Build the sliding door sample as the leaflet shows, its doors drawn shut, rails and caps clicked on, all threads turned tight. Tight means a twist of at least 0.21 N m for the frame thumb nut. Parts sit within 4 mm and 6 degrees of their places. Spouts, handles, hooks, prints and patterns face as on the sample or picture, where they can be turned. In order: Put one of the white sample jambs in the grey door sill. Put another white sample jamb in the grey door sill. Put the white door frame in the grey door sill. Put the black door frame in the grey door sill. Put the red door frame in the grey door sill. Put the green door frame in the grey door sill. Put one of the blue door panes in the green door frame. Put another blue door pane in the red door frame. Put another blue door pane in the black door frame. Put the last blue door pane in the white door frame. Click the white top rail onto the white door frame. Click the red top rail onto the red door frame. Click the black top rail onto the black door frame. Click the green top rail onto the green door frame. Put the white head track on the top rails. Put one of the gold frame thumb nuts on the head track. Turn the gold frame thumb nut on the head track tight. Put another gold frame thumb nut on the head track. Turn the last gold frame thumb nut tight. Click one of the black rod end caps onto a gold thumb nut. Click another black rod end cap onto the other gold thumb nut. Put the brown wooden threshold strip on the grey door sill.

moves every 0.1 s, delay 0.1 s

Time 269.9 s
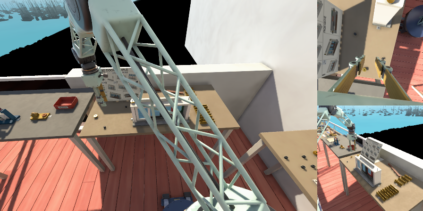C544 R391647413502600499514499401043e460500338

R457532503501485502500
R458534503501486502500
R460536503501486502500
R465538503501487502500
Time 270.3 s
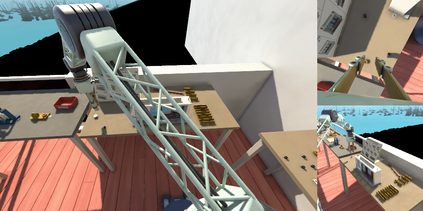C544 R373661414502600499536498407043e447518342

R470538503502490502500
R481533502502494503500
R491526501501497503500
R498516501501499502500
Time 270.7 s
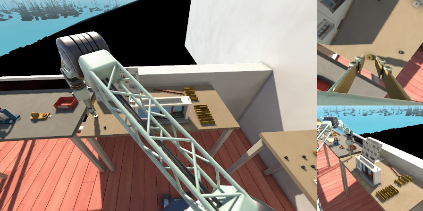C544 R362676415502600499548499412043e437535344

R500510500
R500504500
hold
hold
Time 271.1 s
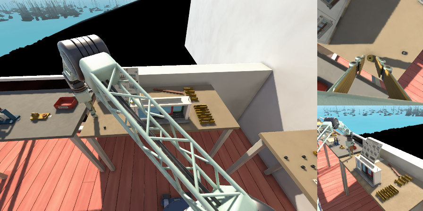C544 R361679415501600500548500412043e437538345

hold
hold
R501504500500504500500
R501508500500507500500
R500512501500506500500
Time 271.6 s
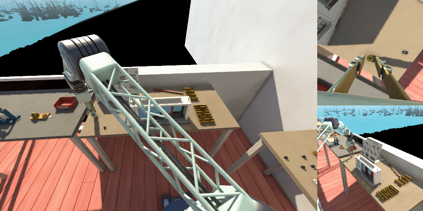C544 R362680415500600500545500411043e437538345

R500513501500503500500
R500511500
R500508500
hold
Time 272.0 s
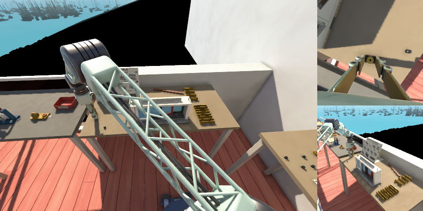C544 R362686415501600500541500409043e436541346

hold
hold
R500500500500501500460
R500500500500501500460
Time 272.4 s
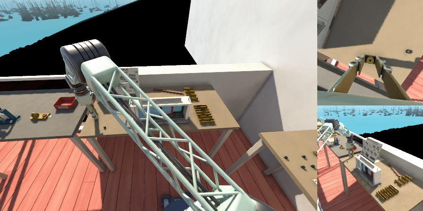C544 R362686415500600500541500409043e436541346

R500500500500500500460
R500500500500500500460
R500500500500500500470
hold
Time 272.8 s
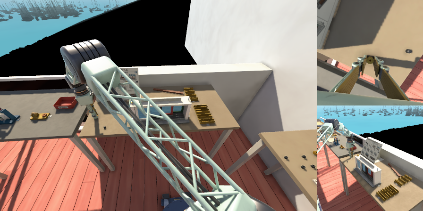C544 R362686415500600500540500409028e436541346

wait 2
R500494500
R501485500
R503471500500499500500
R506462500500497500500
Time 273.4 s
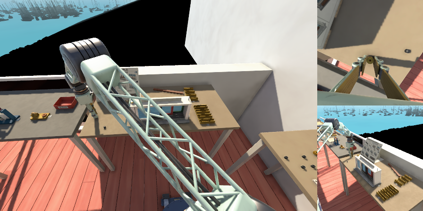C544 R362683415500600500540500409027e436539345

R512455500499495500500
R518452500499493499500
R525452500499491499500
R530456501499489499500
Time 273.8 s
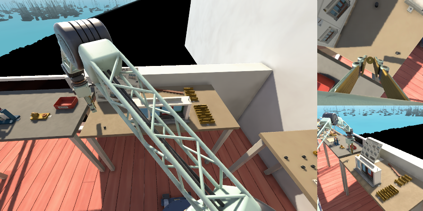C544 R367664415499600501547501412027e443524342

R537461501499487499500
R540465501499485498500
R544468501499484498500
R546472501498483498500
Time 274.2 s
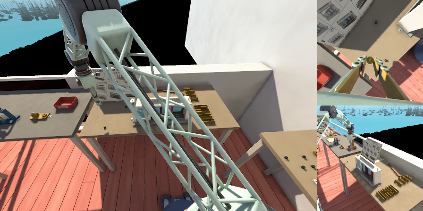C544 R382647416499600501564502423027e455506339

R548476501498482498500
R548478501499482498500
R549481501499482498500
R550483501499482498500
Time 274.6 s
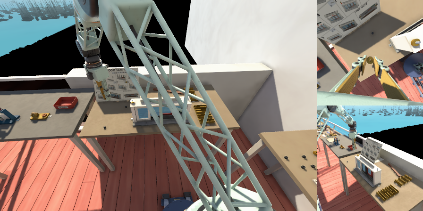C544 R403635416499600501582502443027e469492337

R550486501499482498500
R549487501499482498500
R549489501499481498500
R550491502499481498500
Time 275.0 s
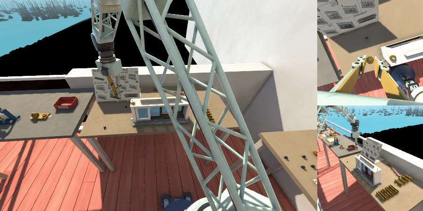C544 R424629416499600501595502468027e483481334

R550491502499482498500
R549492501500482498500
R549493500500482498500
R549494501499482498500
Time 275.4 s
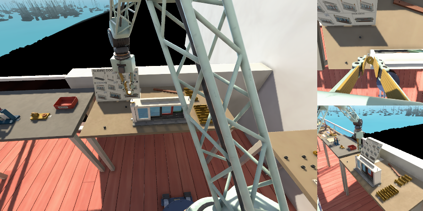C544 R446625417499600500600501496027e495473332

R549494501499482498500
R549495501499481498500
R550495500500481498500
R549495502500482499500
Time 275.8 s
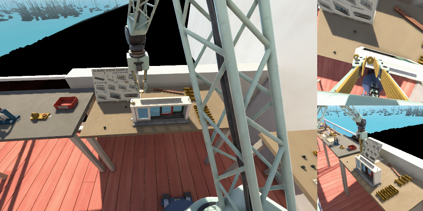C544 R467622417499600500597501524027e507468330

R549495501500482499500
R549496501499482498500
R549496501500482498500
R549497501500482498500
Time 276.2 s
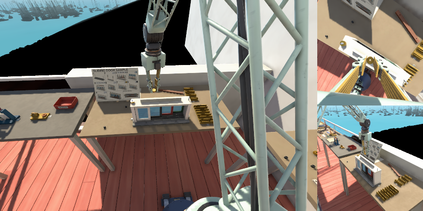C544 R489620418499600500586501551027e519463329

R549497501500482498500
R549497501500482498500
R549498500500482498500
R549500501500482498500
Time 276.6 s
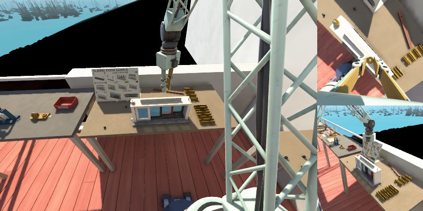C544 R511618418499600500568501573027e530461327

R549502501500482498500
R549503501500482498500
R546507501500483498500
R542511501500485498500
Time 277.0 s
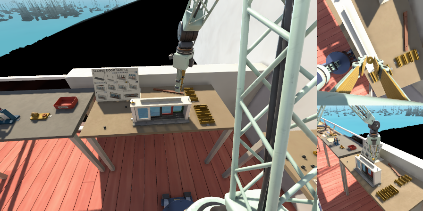C544 R532619419499600500545500589027e540460327

R530516501500489498500
R516517501500494499500
R506514501
R501509500
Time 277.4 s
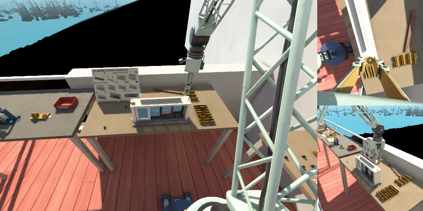C544 R546625419499600500529501596027e547462331

hold
R499501500500500499500
hold
hold
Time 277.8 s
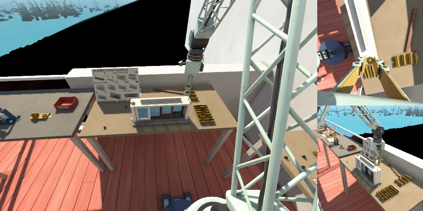C544 R546627419500600500529500596027e546463332

hold
hold
hold
R505502499
R510504497
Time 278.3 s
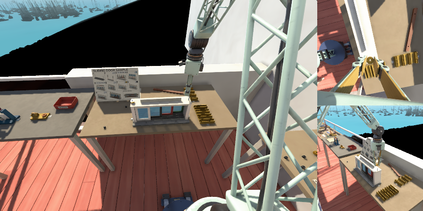C544 R546627419500600500529500596027e546463332

R511505497
R509504498
R505505499
R502506499
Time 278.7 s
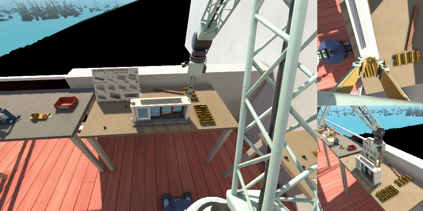C544 R550630418500600500529500596027e549463333

R500508500
R500509500
R500511500
R500512500
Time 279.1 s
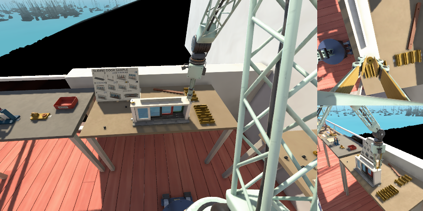C544 R551634418500600500529500596027e549465335

R500511500
R500509500
hold
R500501500
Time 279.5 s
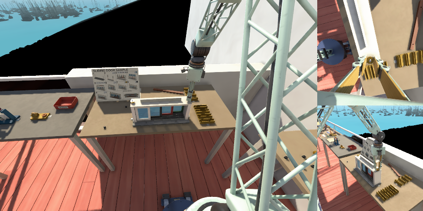C544 R551638418500600500529500596027e549467338

hold
hold
R500501500501517500500
R500501500501534500500
R500501500500540500500
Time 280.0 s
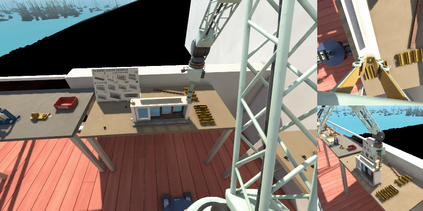C544 R551638418500600500539500592027e549467338

R500501500500540500500
R500501500501540500500
R500501500501540500500
R500501500500540500500
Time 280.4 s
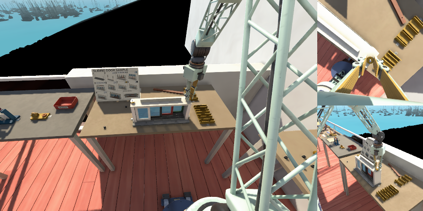C544 R551638418500600500585500553027e549467338

R500501500500540500500
R500501500501540500500
R500501500501539500500
R500501500500539500500
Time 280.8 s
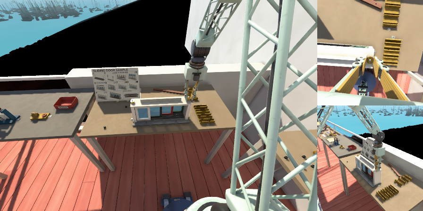C544 R551638418500600500600500493027e549467338

R500501500500540500500
R500501500500540500500
R500501500500540500500
R500501500500540500500
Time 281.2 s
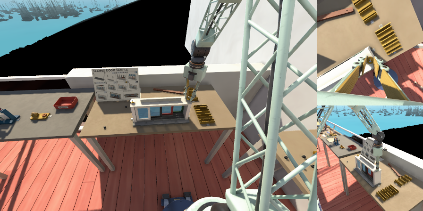C544 R551638418500600500578500437027e549467338

R500501500500539500500
R500501500500539500500
R500501500500540500500
R500501500500540500500
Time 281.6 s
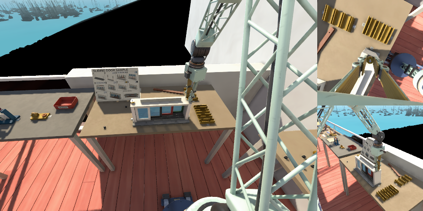C544 R551638418500600500527500404027e549467338

R500501500501540500500
R500501500501539500500
R500501500500539500500
R500501500500540500500
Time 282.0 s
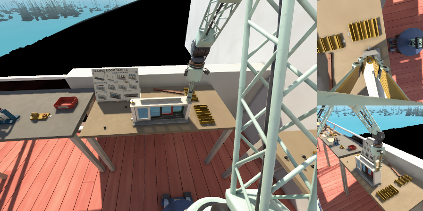C544 R550638418500600500466500406027e549467338

R500501500501540500500
R500501500501540500500
R500501500500540500500
R500501500500539500500
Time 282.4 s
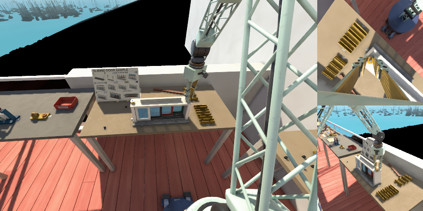C544 R551638418500600500418500443027e549467338

R500501500500530500500
R500500500500514500500
hold
hold
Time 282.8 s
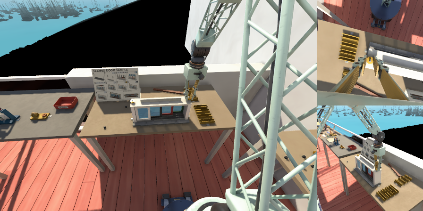C544 R551638418500600500402500483027e549467338

R500501500500500500511
hold
hold
R500500500
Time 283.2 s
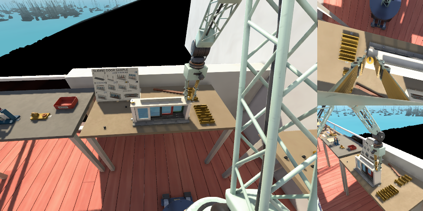C544 R551638418500600500401500483038e549467338

R500499500500497500500
R500499500500483500500
R500500500500469500500
R500500500500462500500
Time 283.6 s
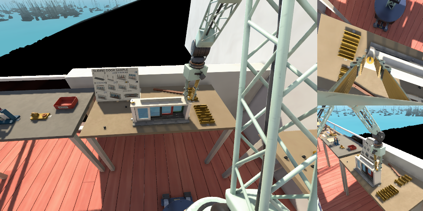C544 R551638418500600500406500465038e549467338

R500500500500461500500
R500500500500461500500
R500500500500461500500
R500500500500461500500
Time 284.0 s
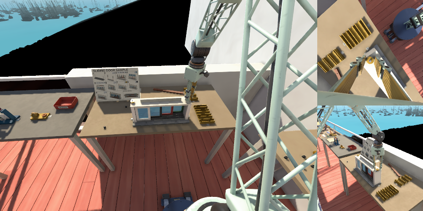C544 R551638418500600500443500418038e549467338

R500500500500461500500
R500500500500462500500
R500500500500462500500
R500500500500461500500
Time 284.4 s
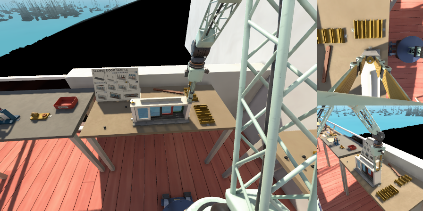C544 R551638418500600500499500400038e549467338

R500500500500461500500
R500500500500461500500
R500500500500462500500
R500500500500462500500
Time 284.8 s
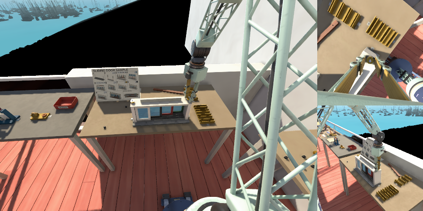C544 R551638418500600500556500417038e549467338

R500500500500461500500
R500500500500461500500
R500500500500462499500
R500500500500462499500
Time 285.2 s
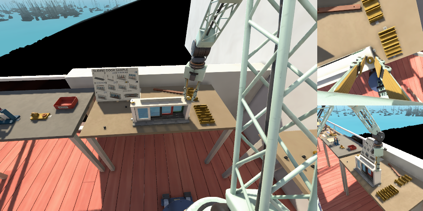C544 R551638418500600500593500464038e549467338

R500500500500461500500
R501500500500461500500
R500500500500461500500
R499500500500461500500
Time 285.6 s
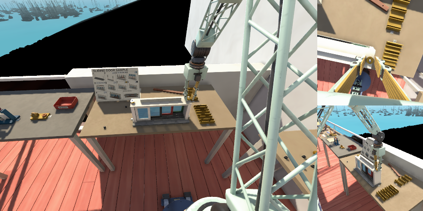C544 R551638418500600500597500523038e549467338

R500500500500462500500
R500500500500462500500
R500500500500461500500
R500500500500461499500
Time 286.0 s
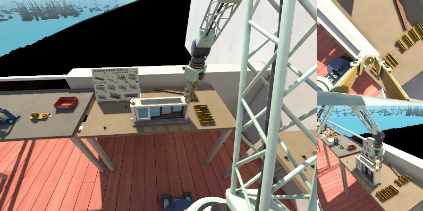C544 R551638418500600500567500574038e549467338

R500500500500462499500
R500500500500462500500
R501500500500461500500
R500500500500461500500
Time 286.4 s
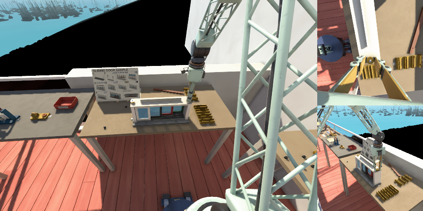C544 R551638418500600500513500599038e549467338

R499500500500461500500
R500500500500462500500
R500500500500462500500
R500500500500461500500
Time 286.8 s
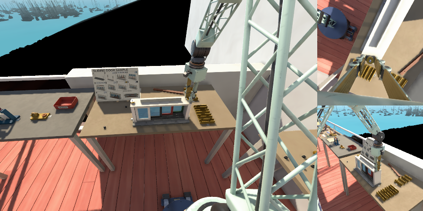C544 R551638418500600500454500589038e549467338

R500500500500461500500
R500500500500461500500
R500500500500462500500
R500500500500464500500
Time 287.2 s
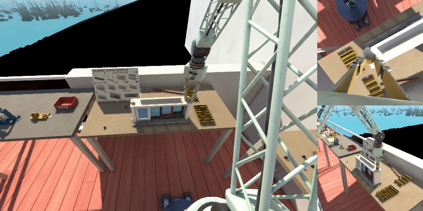C544 R550638418500600500412500547038e549467338

R500500500500478500500
hold
hold
R500500500500500500462
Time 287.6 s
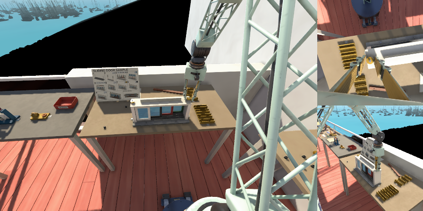C544 R550638418500600500402500522038e549467338

hold
hold
hold
hold
hold
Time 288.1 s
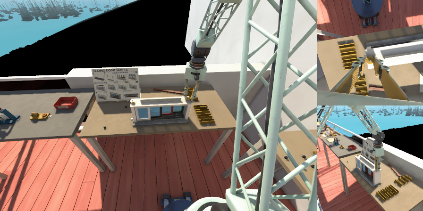C544 R551638418500600500402500522029e549467338

R500500500500503500500
R500500500500517500500
R500500500500532500500
R500500500500538500500
